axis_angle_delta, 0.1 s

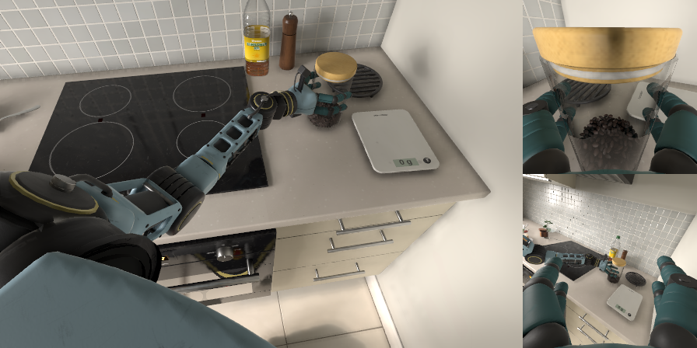R 473 -183 1304, 29 95 -7, 94 -27 23, 112, tips 19 -66 131, 19 66 131, -19 66 131, -19 -66 131. L 728 264 999, 92 -38 -12, -39 -92 0, 92, tips 19 53 132, 19 -55 132, -19 -55 132, -19 53 132. Camera 113 43 1471, 48 35 -80, 59 -81 0

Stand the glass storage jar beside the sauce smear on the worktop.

right position: 0.1 0.6 -0.2; rotation: -0.85 0.47 -0.22 1.2; thumb: 0.0 0.4 0.0; index: 0.0 -0.4 0.0; middle: 0.0 -0.4 0.0; ring: 0.0 0.4 0.0
left position: -0.1 -0.1 0.6; rotation: -0.48 -0.78 -0.40 0.3; gripper: 7.7; thumb: 0.0 -3.5 -0.2; index: 0.0 5.8 -0.9; middle: 0.0 5.8 -0.9; ring: 0.0 -5.6 -1.0
